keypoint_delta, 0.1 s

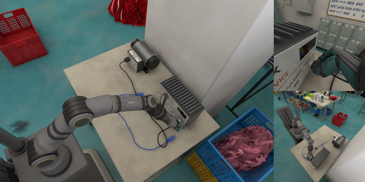R 225 868 374, 46 83 30, 54 0 -84, 18, tips 12 25 104, 16 56 105, 3 56 104. Base. Camera 925, 3 84 54, 100 -3 0

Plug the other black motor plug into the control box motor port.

R501500501509500488493500514t504526489i501483494m501491497 B500500500
